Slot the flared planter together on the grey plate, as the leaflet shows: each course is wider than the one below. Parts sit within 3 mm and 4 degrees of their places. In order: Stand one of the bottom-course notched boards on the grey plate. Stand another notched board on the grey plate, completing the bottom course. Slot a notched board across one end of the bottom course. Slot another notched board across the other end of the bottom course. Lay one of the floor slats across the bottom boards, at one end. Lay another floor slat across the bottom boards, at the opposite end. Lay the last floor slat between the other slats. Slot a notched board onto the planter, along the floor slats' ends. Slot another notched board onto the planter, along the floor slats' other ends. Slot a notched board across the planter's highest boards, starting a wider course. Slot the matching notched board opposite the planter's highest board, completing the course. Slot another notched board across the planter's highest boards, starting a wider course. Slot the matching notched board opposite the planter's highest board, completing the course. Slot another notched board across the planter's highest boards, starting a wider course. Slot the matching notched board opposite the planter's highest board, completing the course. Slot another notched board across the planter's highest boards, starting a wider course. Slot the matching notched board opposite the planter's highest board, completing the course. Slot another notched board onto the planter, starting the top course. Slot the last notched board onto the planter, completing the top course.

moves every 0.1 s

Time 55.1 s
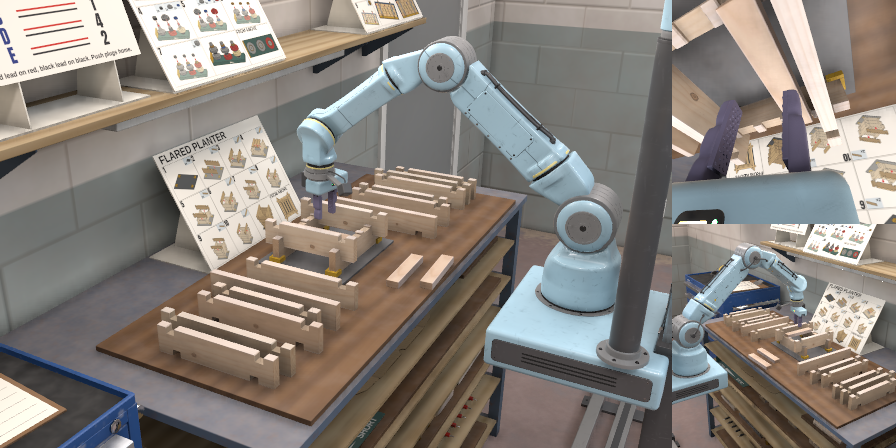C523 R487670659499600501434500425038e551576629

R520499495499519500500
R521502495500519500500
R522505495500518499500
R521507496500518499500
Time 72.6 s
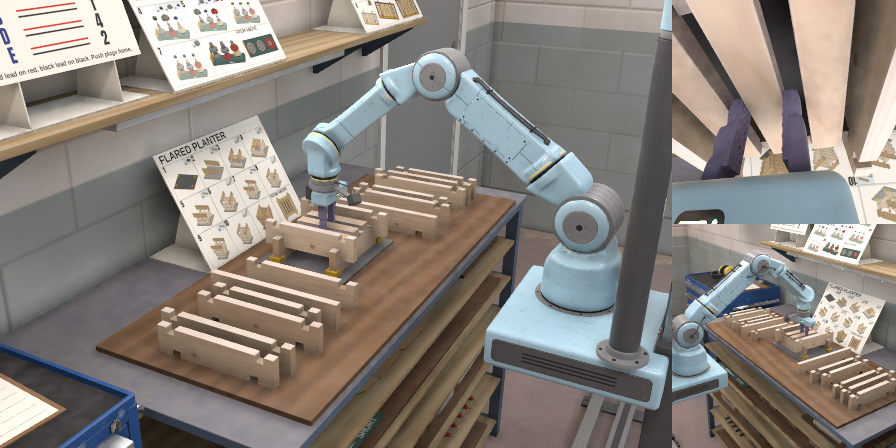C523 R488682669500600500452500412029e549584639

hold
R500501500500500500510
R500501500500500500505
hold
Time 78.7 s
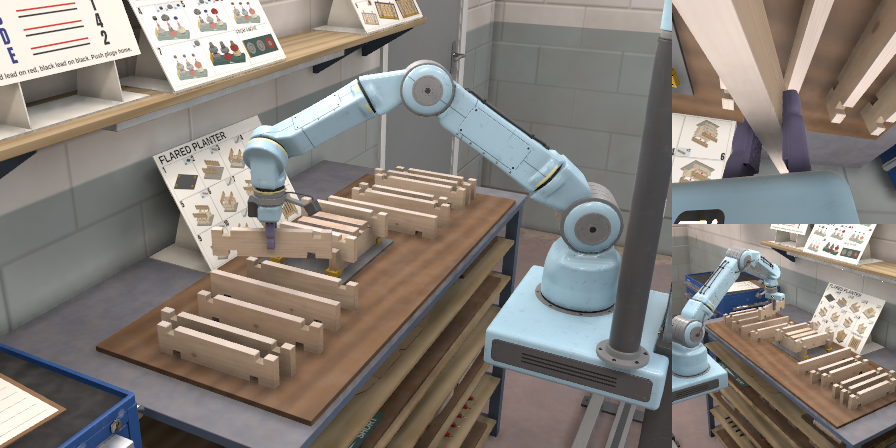C523 R462667611500600500498500400016e538583610

R506499543500481500500
R506499542500481500500
R506499543500481500500
R506499543500482500500
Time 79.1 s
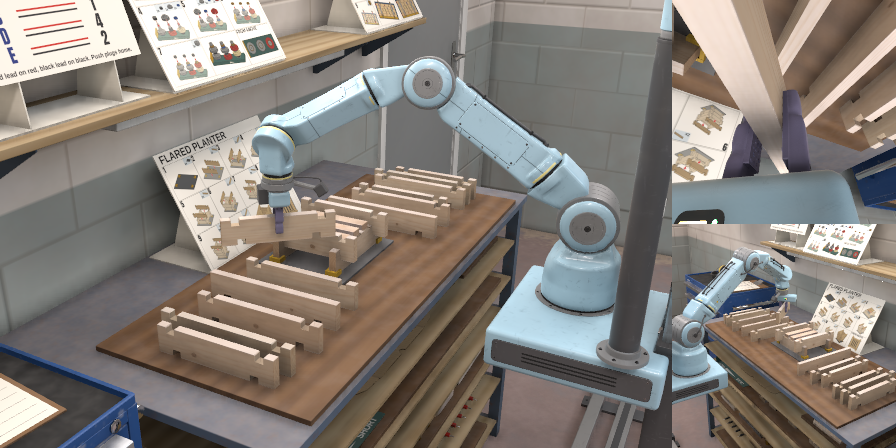C523 R465666630500600500526500404016e541584622

R506499543501482500500
R506499544501481500500
R507499544500481500500
R506499543499482500500
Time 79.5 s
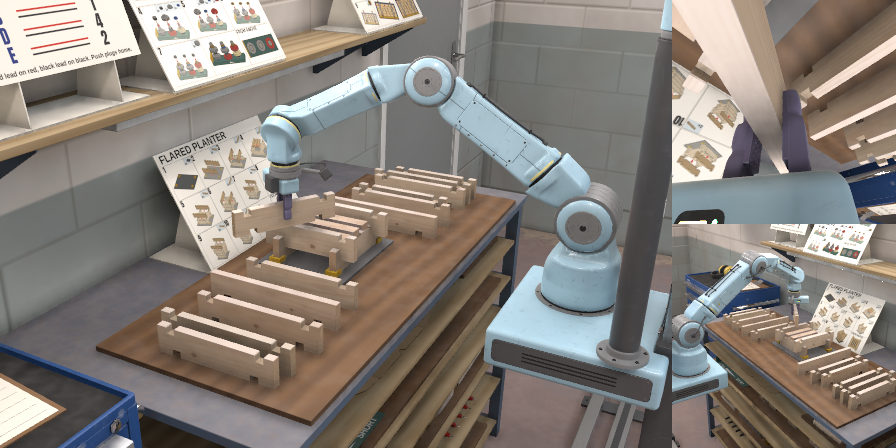C523 R468666649500600500552500415016e543586632

R506499543500481500500
R506499543500481501500
R506499543500481501500
R506499543500482500500
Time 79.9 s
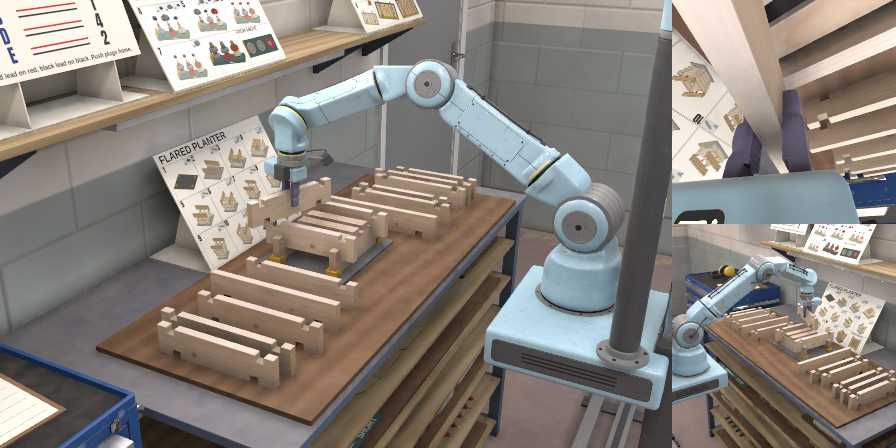C523 R471666667500600500574500433016e546591643

R506501541500482500500
R504506532500485500500
R503509520500489500500
R501506508
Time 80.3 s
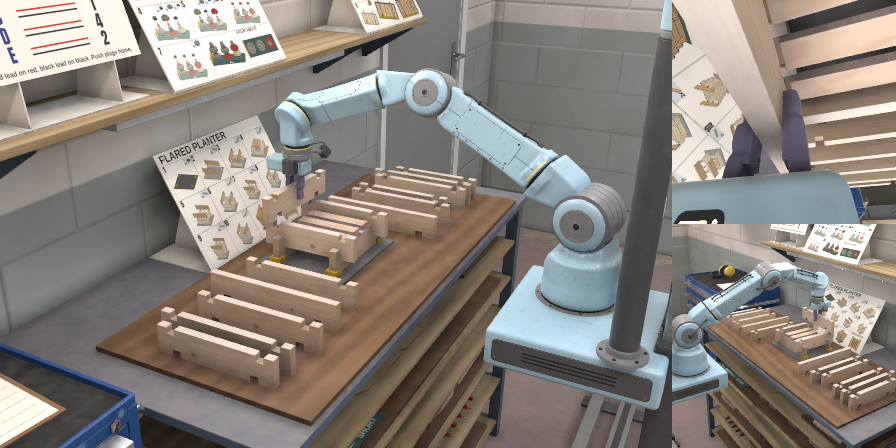C523 R473668681500600499587500451016e546597650

R500502503501498500500
hold
hold
R500503500
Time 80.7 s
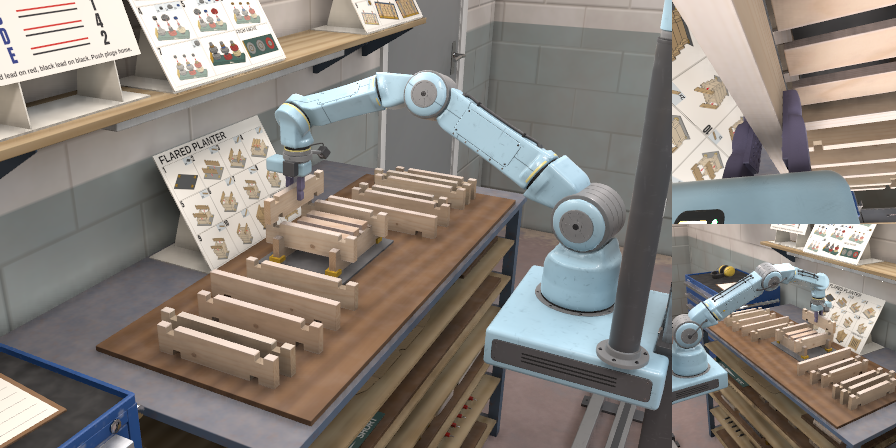C523 R473669682500600500588500452016e546597650

R500506501
R500510501
R500512500
R500511500
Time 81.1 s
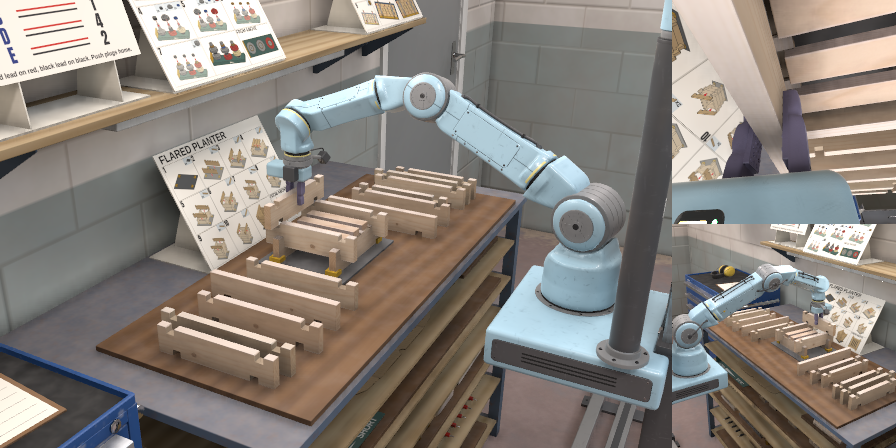C523 R473672682500600500588500452016e545599651

R500509500
R500507500
R500507500
R500506500
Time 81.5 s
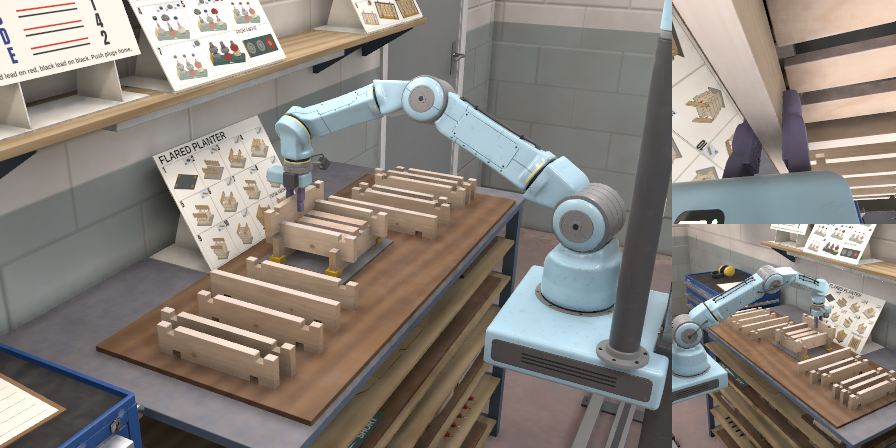C523 R473676682500600500588500452016e545600652

R500505500
hold
hold
R500501500500500500511
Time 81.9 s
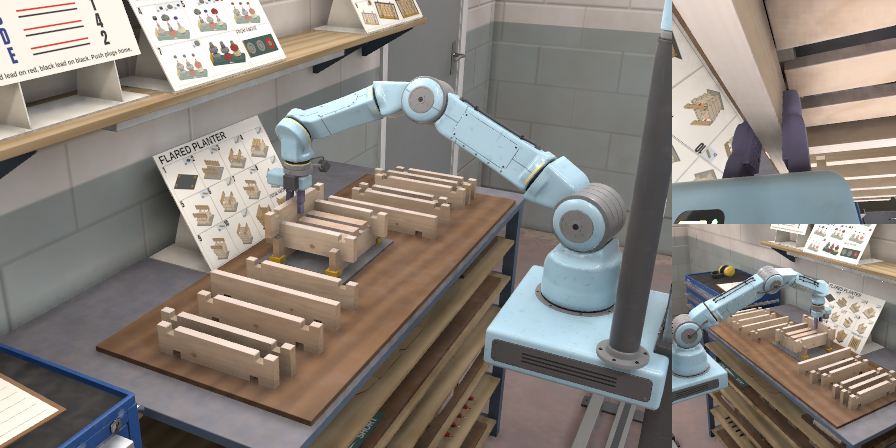C523 R473677682500600500588500452016e545601652

hold
hold
hold
hold
R502497499
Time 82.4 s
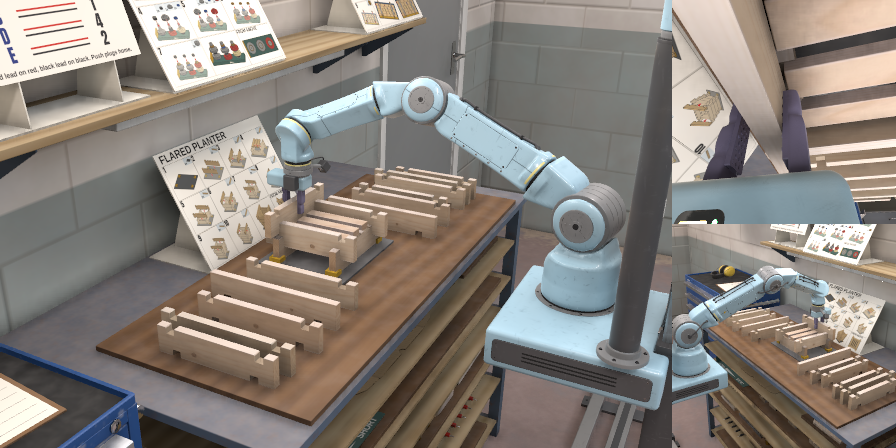C523 R473677682500600500588500452027e545601652

R503492499
R502481499
R501471500500501500500
R501460500500504500500
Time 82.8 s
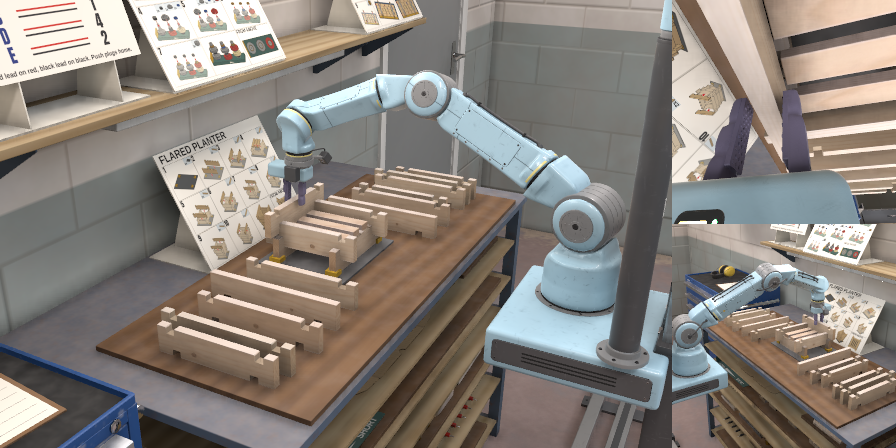C523 R474670682500600500588500452027e547597651

R503454502500508500500
R513461511500513500500e512484502
R524474521500517499500
R532489529499519499500
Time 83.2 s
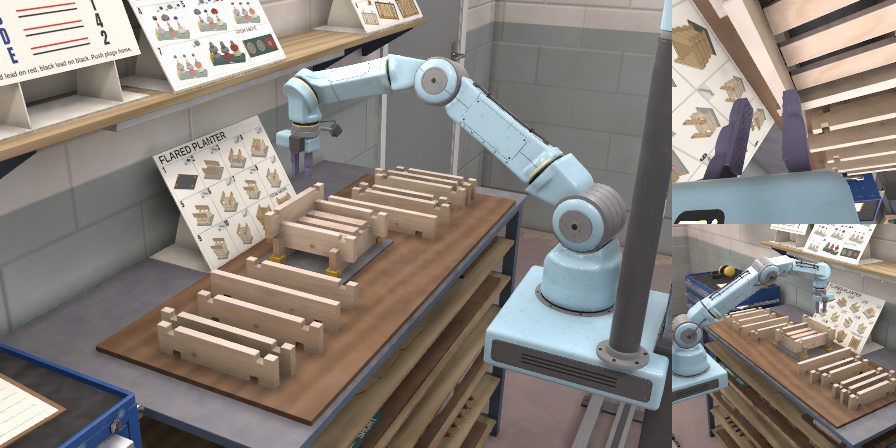C523 R479654687500600500577500437027e552590651

R534501531499519500500
R535510532500518500500
R535513532500519500500
R534513531500519500500
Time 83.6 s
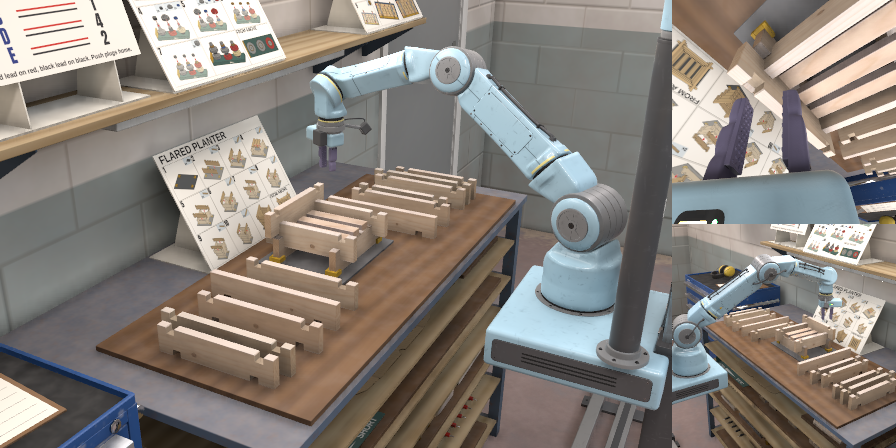C523 R494656700500600500556500417027e561586657

R534513531500519500500
R535514531500519500500
R535514531500519500500
R535513532501519500500
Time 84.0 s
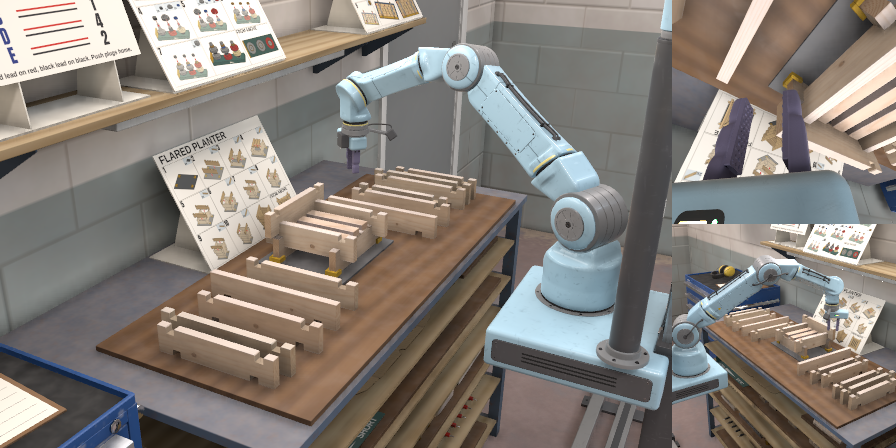C523 R509662713500600500531500405027e568585662

R535513531500519500500
R535514532500519500500
R534514532500519500500
R534514531500519499500
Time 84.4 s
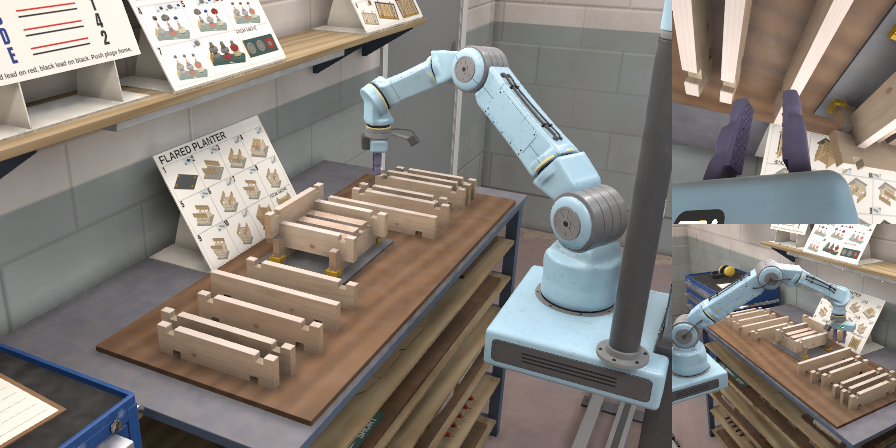C523 R524668727500600500503500400027e574587669

R535513531500519500500
R535513531500519500500
R535513531500519500500
R534513531501519500500
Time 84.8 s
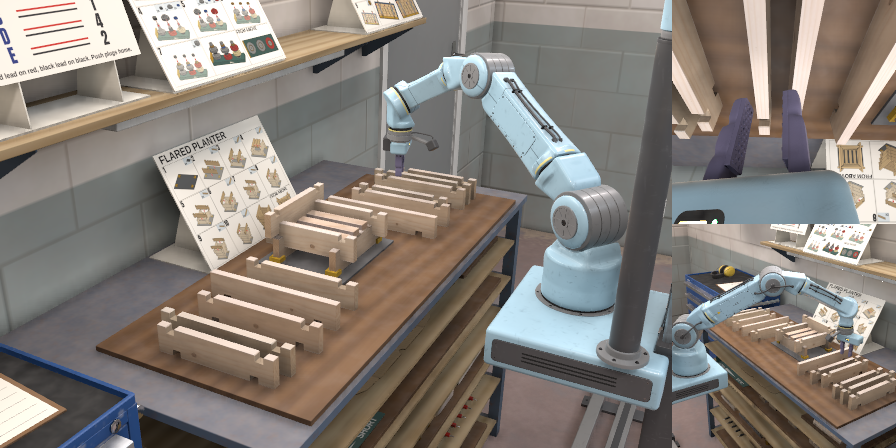C523 R540674740500600500474500403027e580593675

R533513530501518500500
R527511525500514500500
R520508518500510500500
R510504509500506500500
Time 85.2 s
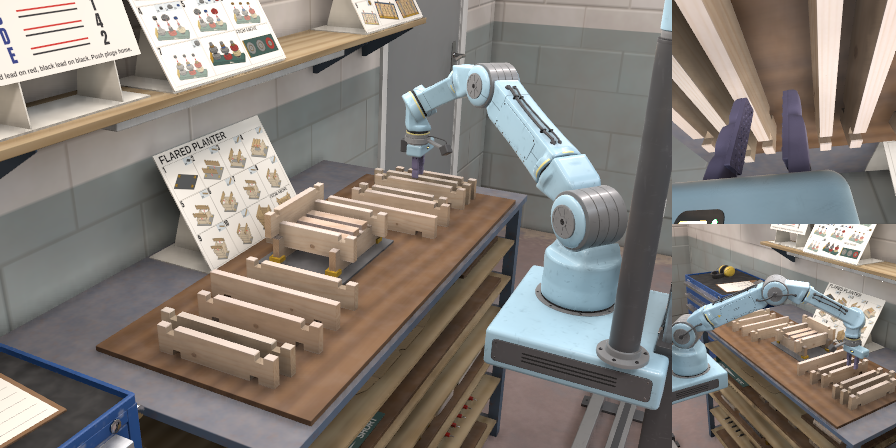C523 R552679751500600500454500411027e584599681

hold
hold
hold
B500496500
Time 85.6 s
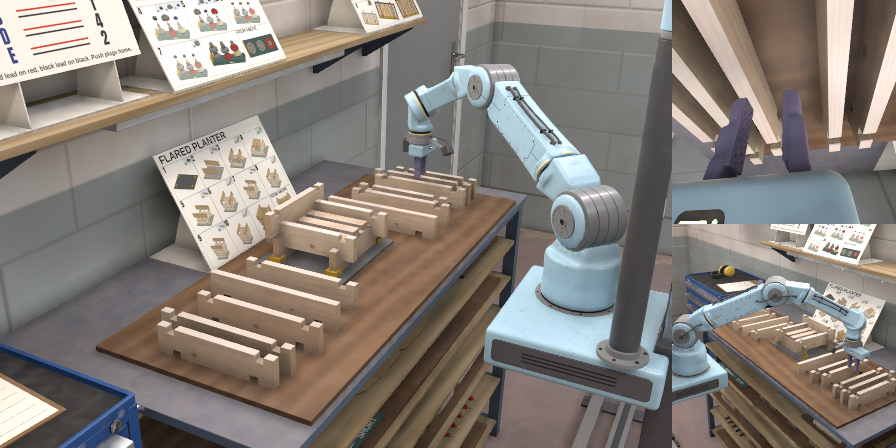C523 R552679752500600500452500412027e584599681

B500484500
B500468500
B500458500
B500458500
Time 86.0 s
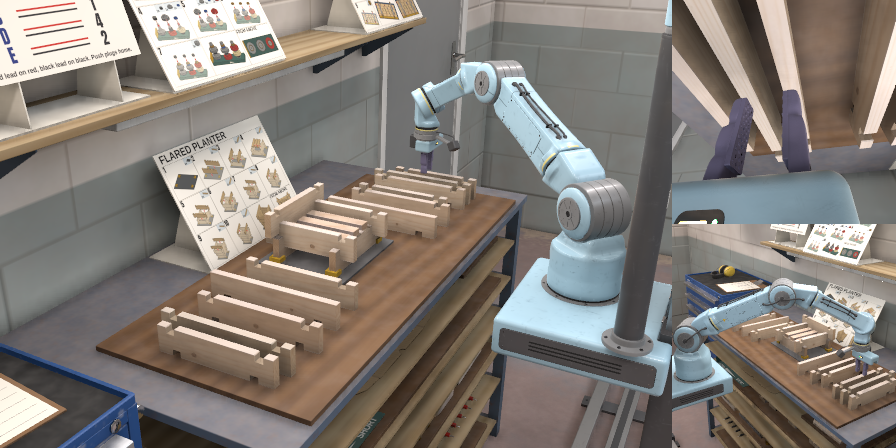C523 R559679764500600500452500412027e590599691

B500470500
B500486500
hold
hold
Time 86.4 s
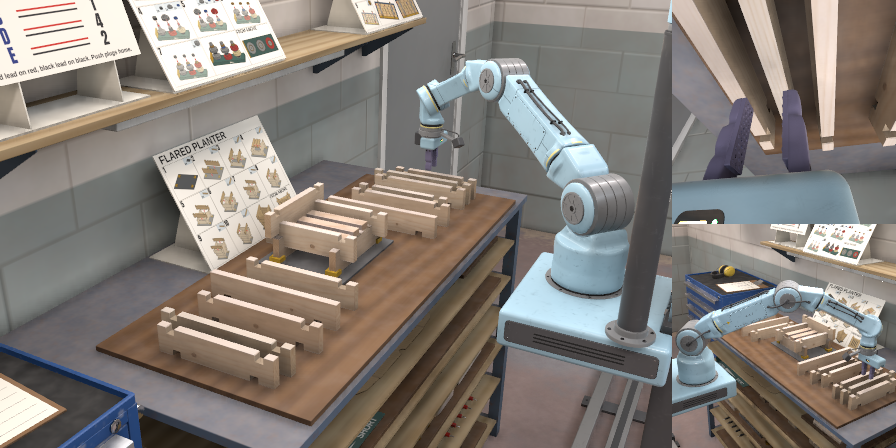C523 R562679769500600500452500412027e594599699

hold
hold
hold
R507503513
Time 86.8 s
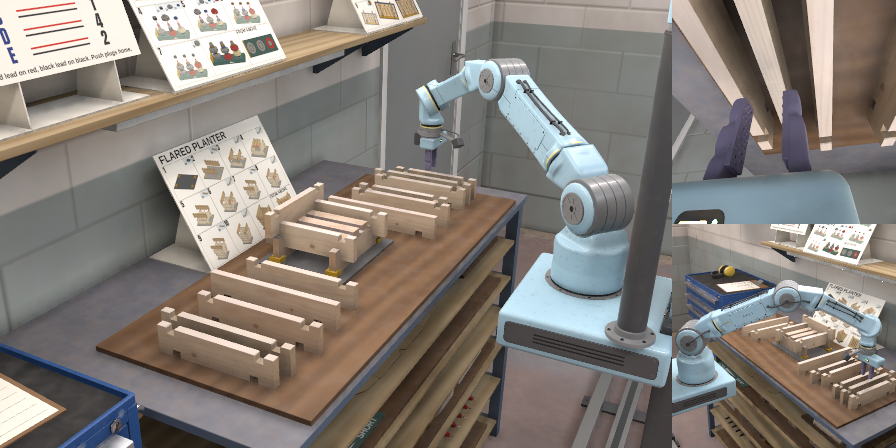C523 R562679769500600500452500412027e594599698

R513507525
R514512524
R509514515
R504519508
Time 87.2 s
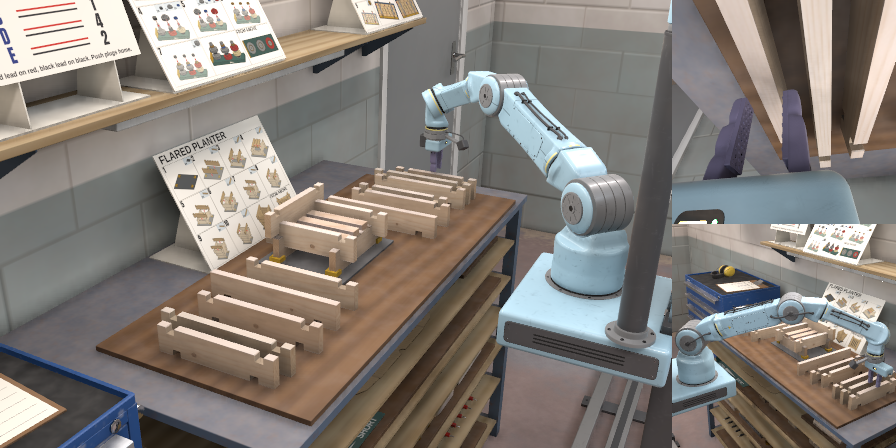C523 R567684778500600500452500412027e596609704

R501524503
R500524501
R500520501
R501514502
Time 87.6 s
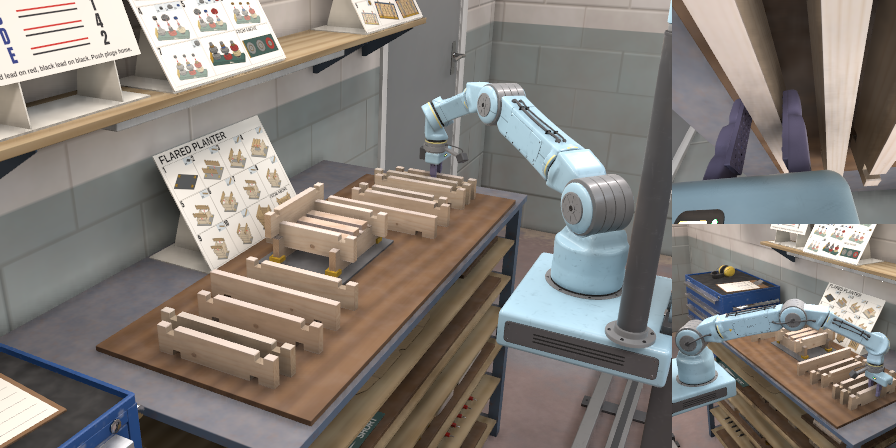C523 R567694778500600500452500412027e595615706

R501508501
hold
hold
R500500501500500500473
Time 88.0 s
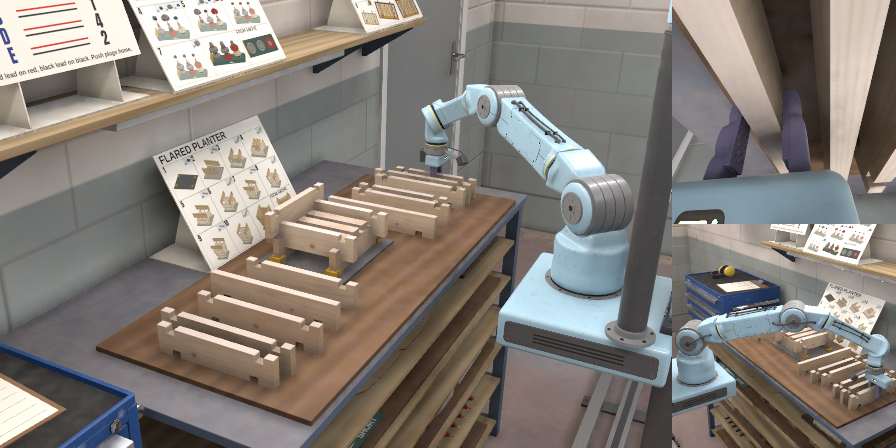C523 R567695779500600500452500412027e595617706

hold
R500500500
hold
hold
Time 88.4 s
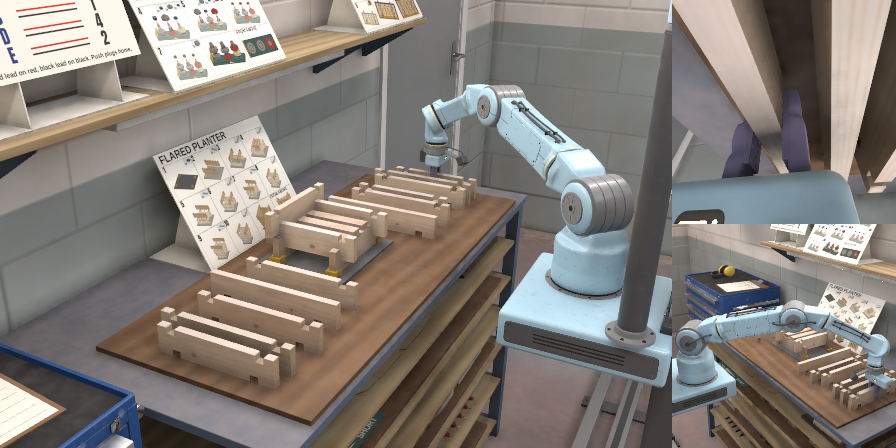C523 R567695779500600500452500412016e595617706

hold
hold
hold
R500487500
R500472500
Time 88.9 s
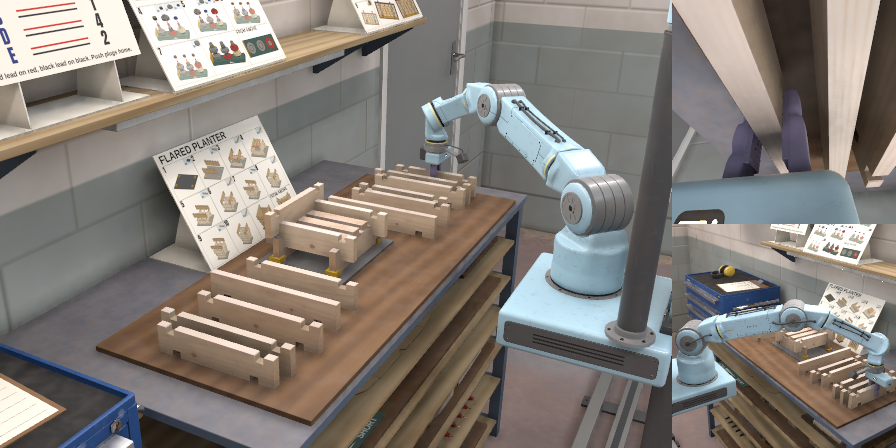C523 R567691779500600500452500412016e595616706

R499458498
R497453494500501500500
R491456482500506500500
R485466469500511500500
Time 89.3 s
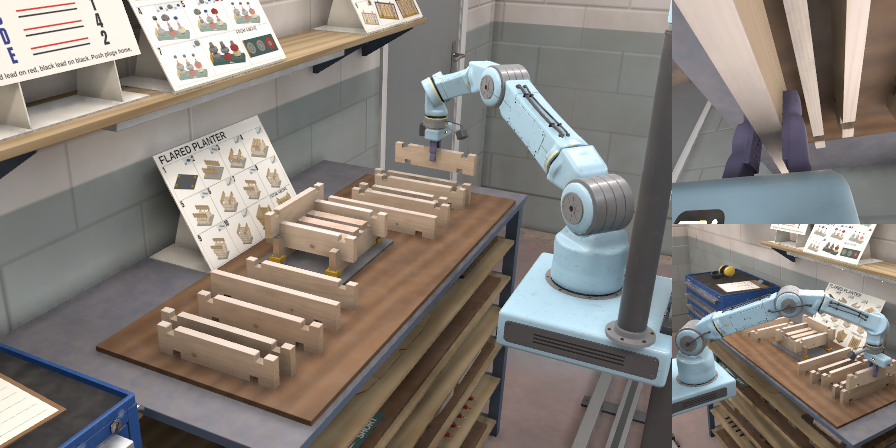C523 R565673774500600500447500416016e595603701

R479478459500515500500
R477487454499518500500
R477494453499518500500
R476497452500518500500
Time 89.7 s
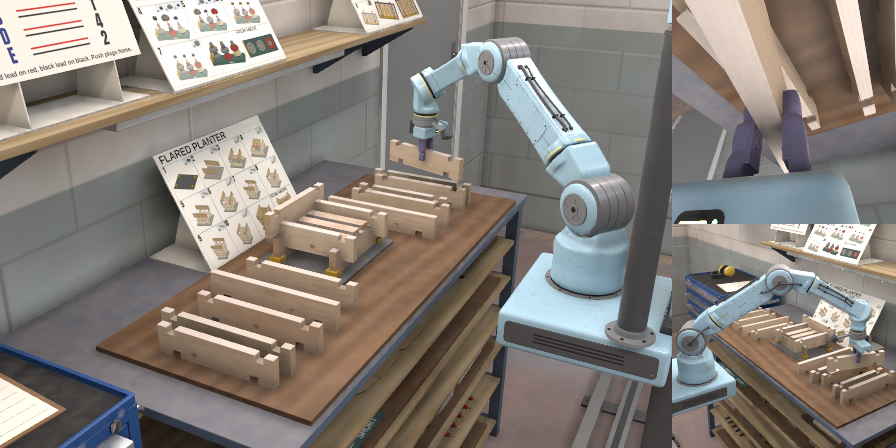C523 R555668754499600500427500432016e590586688

R475499452500519500500
R475499452499519500500
R475498452499518500500
R476498452500518499500
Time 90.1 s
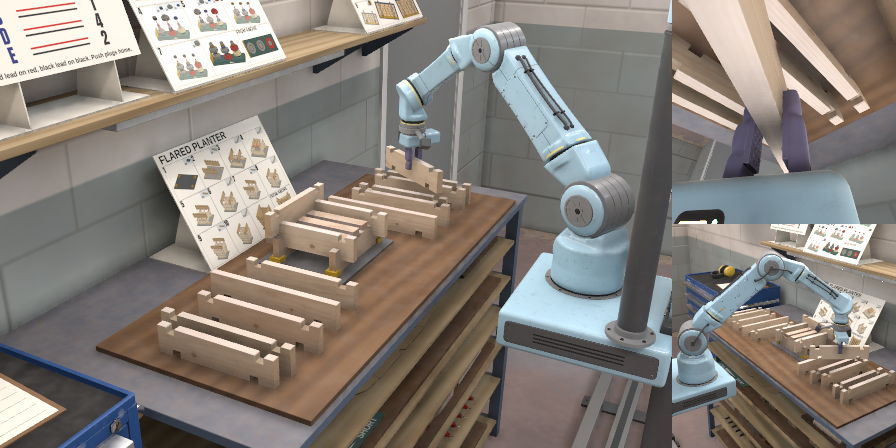C523 R544667734499600501411500455016e584576675

R476498453500518499500
R476499452500518500500
R477499453500518500500
R476498452500519500500
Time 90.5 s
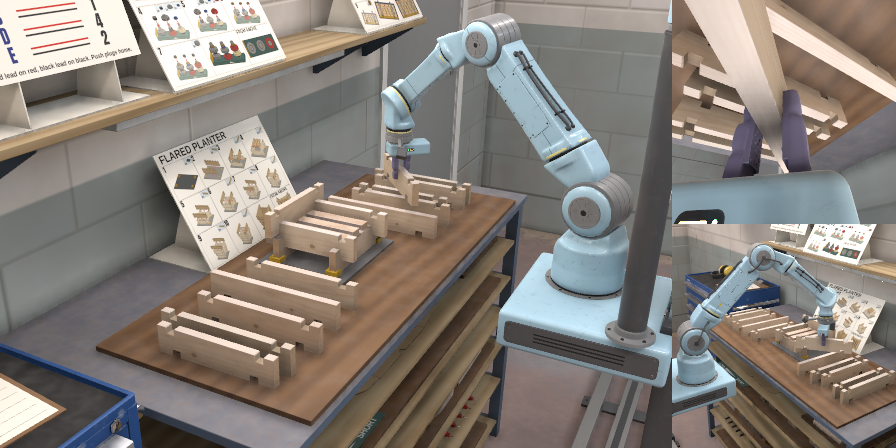C523 R533667713500600501402500481016e577570661

R475498452500519500500
R476498453499518500500
R476498453499518500500
R476499452500518500500
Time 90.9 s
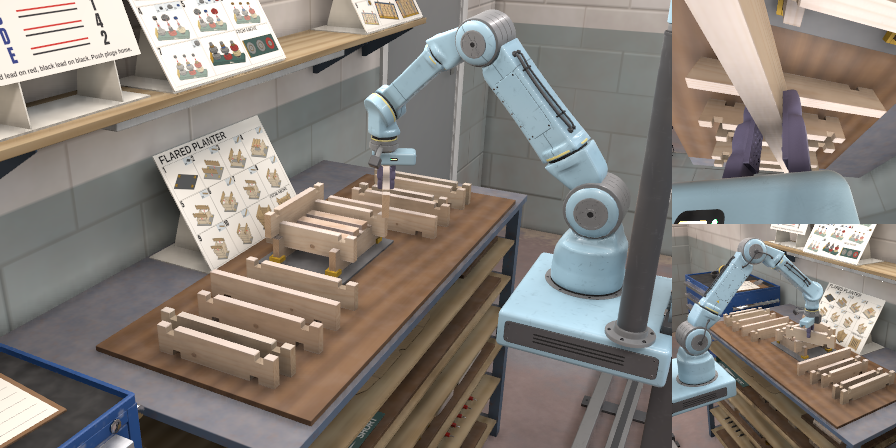C523 R523666692500600501400500509016e571567647

R476499452500518500500
R476499453500518500500
R476499453500518500500
R477500455500518500500
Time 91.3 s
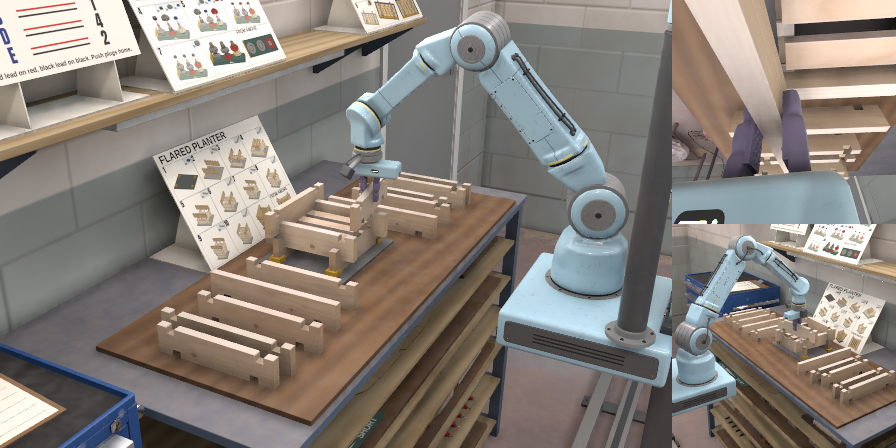C523 R512666672500600501407500536016e566566633

R482504465499515500500
R488508477499510500500
R494507490500505500500
hold
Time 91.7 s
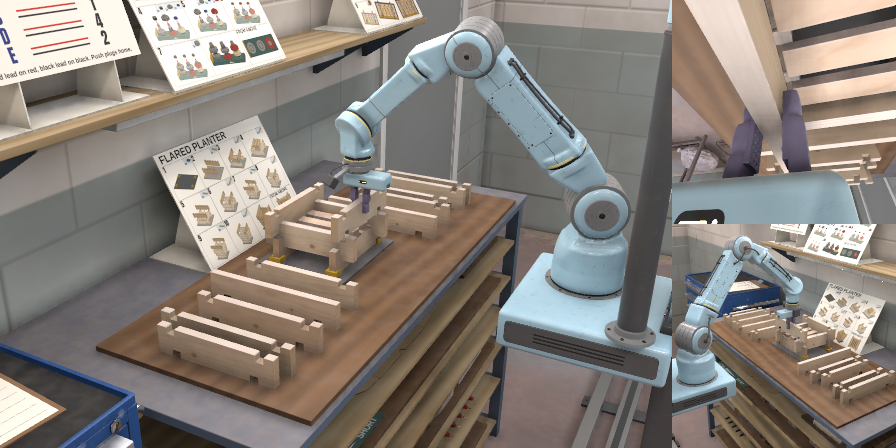C523 R507668663501600501412500548016e562568626

hold
hold
R500496500
R500494500
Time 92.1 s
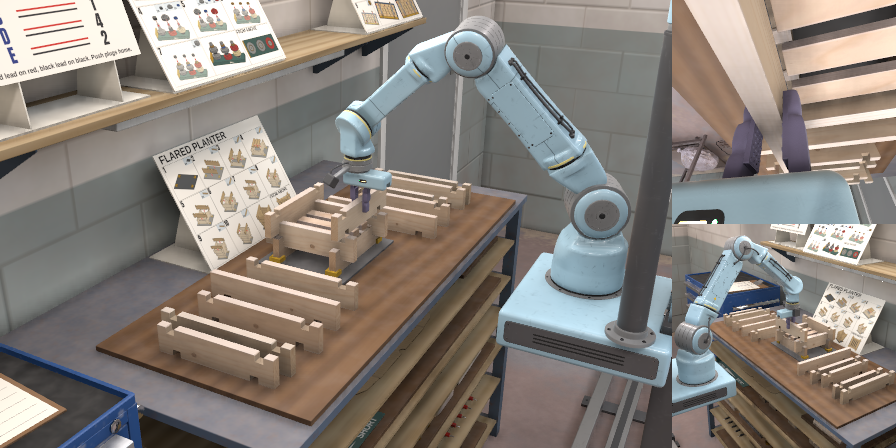C523 R507667663500600501412500548016e563567626

R501498500
R501505500
R500511500
R500512500
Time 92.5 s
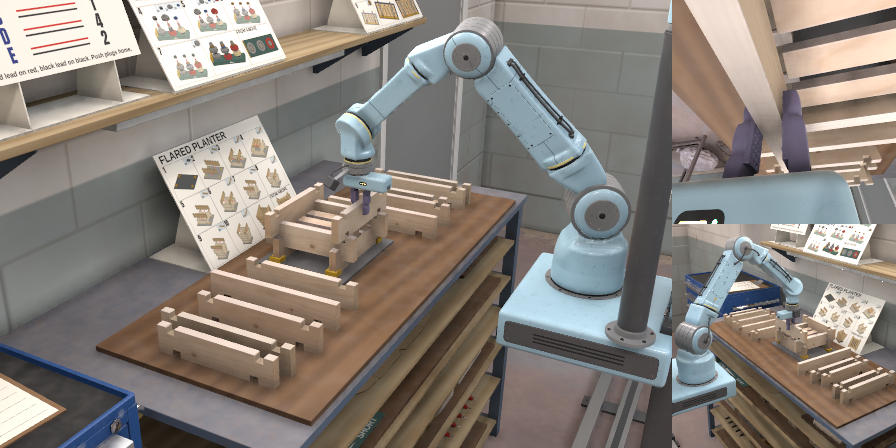C523 R507670663501600501412500548016e562568626

R501511500
R501509500
R500507500
R501507499
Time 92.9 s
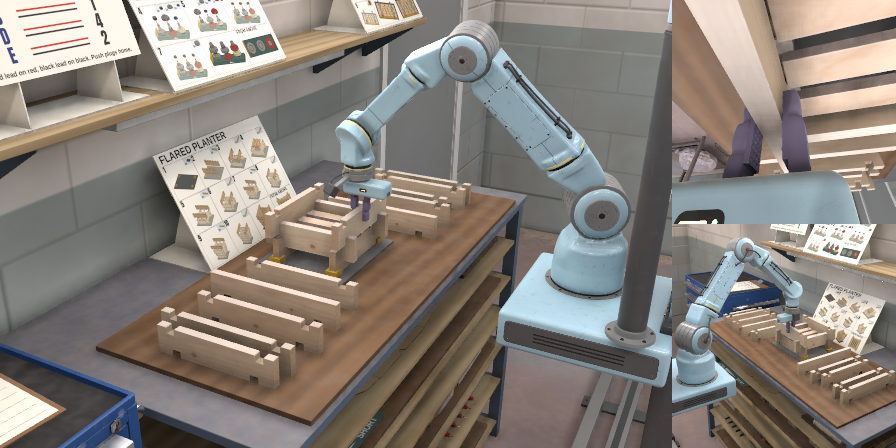C523 R508673663500600501412500548016e560570627

R500506500
R500505500
R500503500
hold
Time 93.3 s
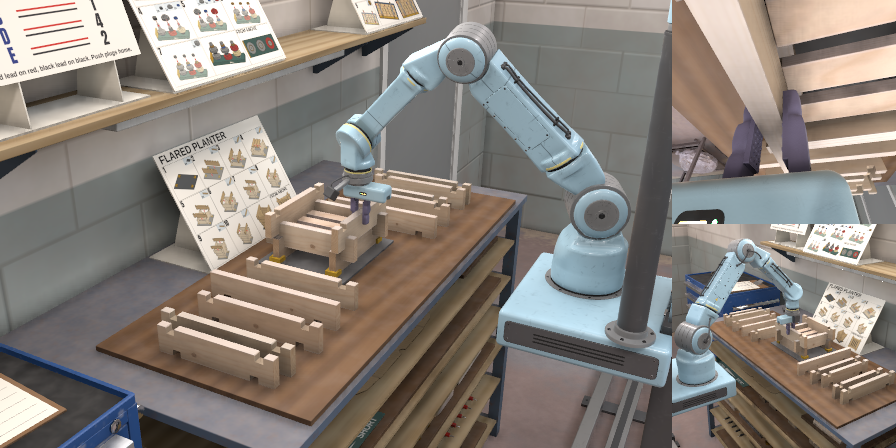C523 R508675663500600501412500548016e559571627

hold
R500501500500500500511
hold
hold
hold
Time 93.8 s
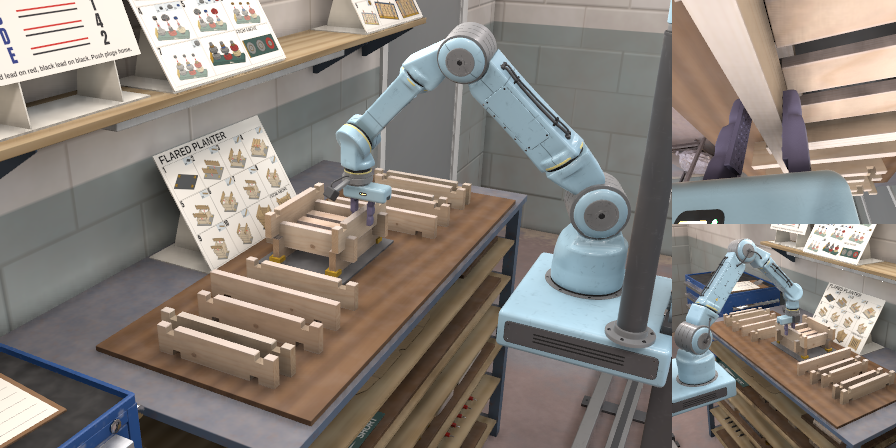C523 R508675663500600501412500548027e559571628

R499498500
R498495501
R498487501
R499477501
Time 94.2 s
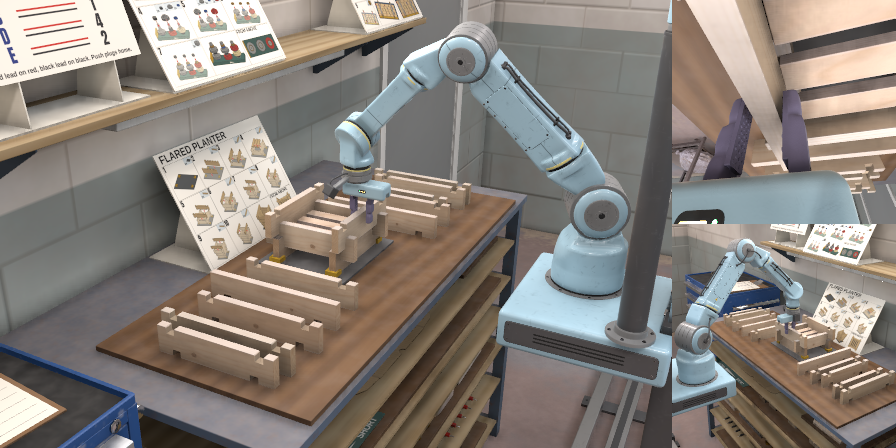C523 R507673664500600501412500548027e560570627

R501467502500498500500
R502461505500494500500
R504464512500489500500
R508477521500485500500
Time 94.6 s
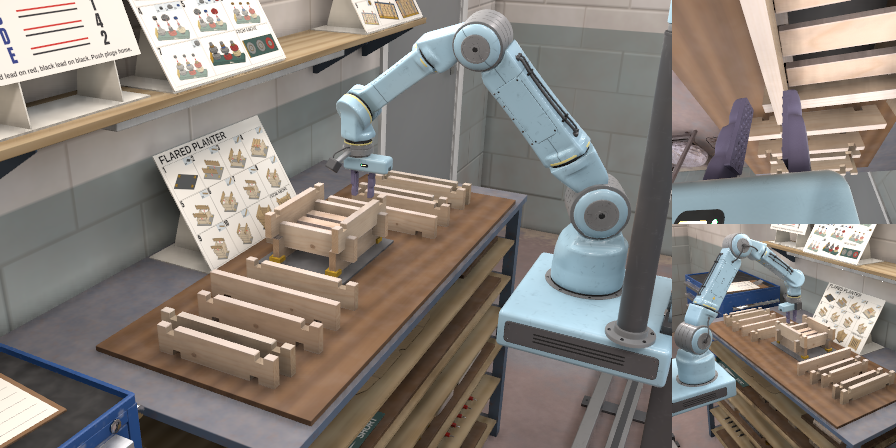C523 R508657666500600501408500539027e567564627

R511491527500482500500
R512500530500481500500
R512506531500481500500
R512510530500482500500
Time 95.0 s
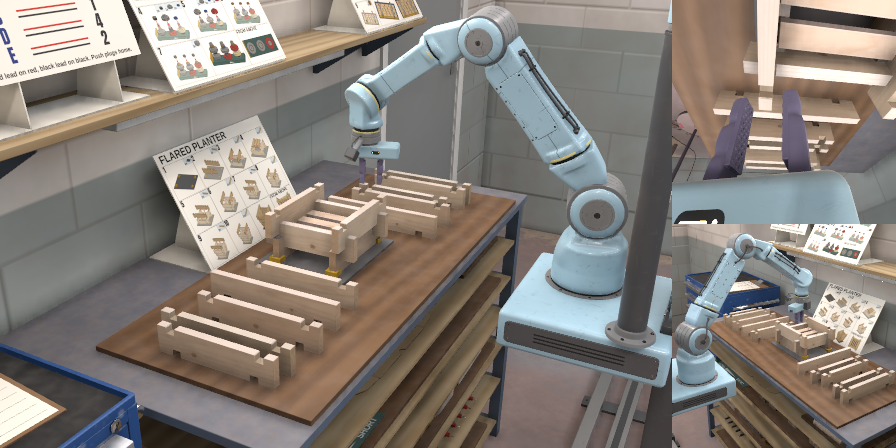C523 R513656679500600500401500513027e570564636

R512512530501482500500
R512512529501481500500
R511512529500481500500
R511512529500482500500
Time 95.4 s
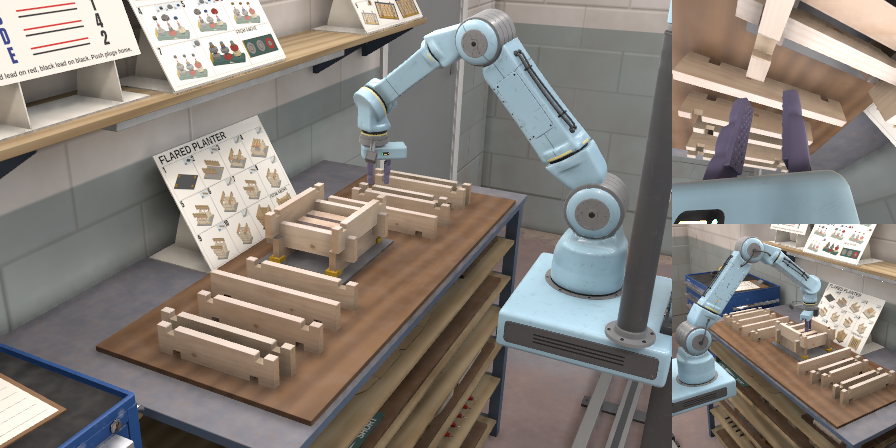C523 R518661691500600501401500485027e571566645

R512512529500482500500
R512512530500481500500
R512512530500481500500
R512513530500481500500
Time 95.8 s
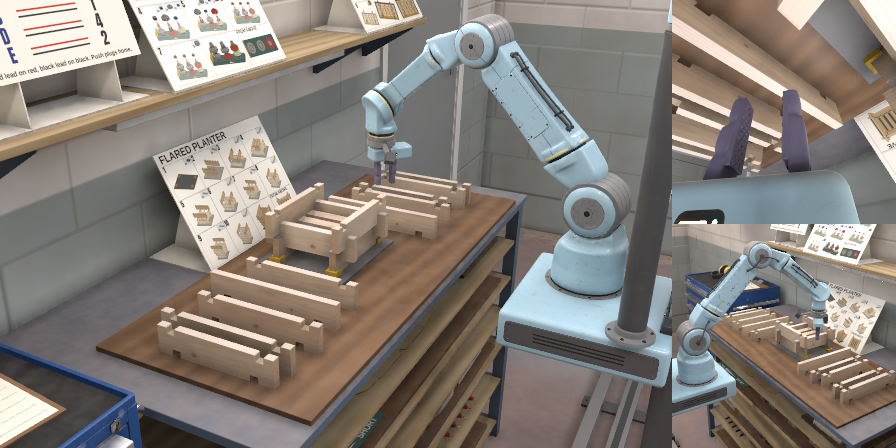C523 R523667704500600500409500458027e572570656

R511512530500481500500
R511512529500482500500
R511512529501482500500
R512512529501482500500
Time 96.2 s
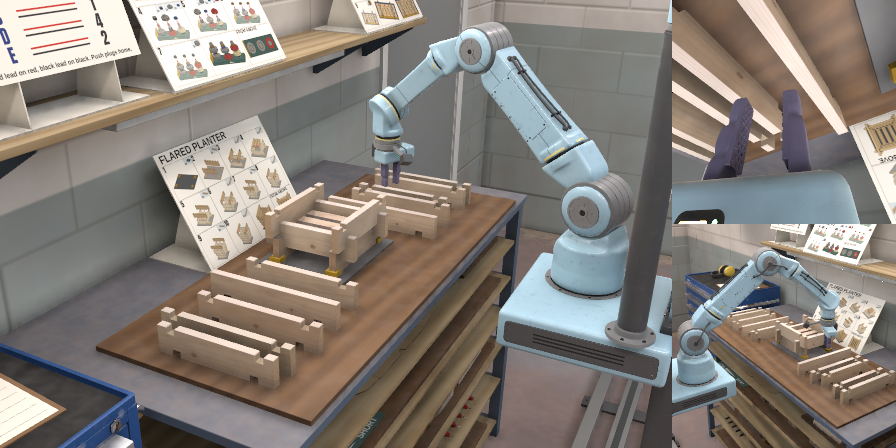C523 R528672717500600500425500434027e575575666

R512512530500481500500
R512512530500481500500
R511511526500483500500
R508508520500487500500
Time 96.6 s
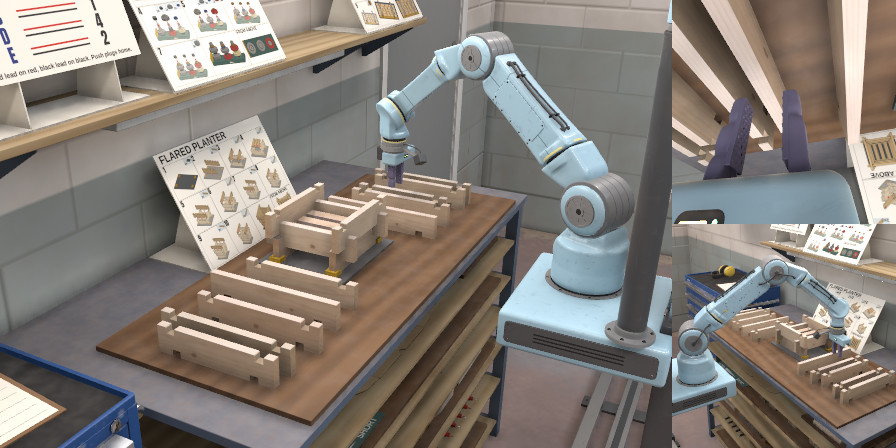C523 R534677729500600500446500416027e578581676

R505505512500492500500
R502502505
hold
R500500500
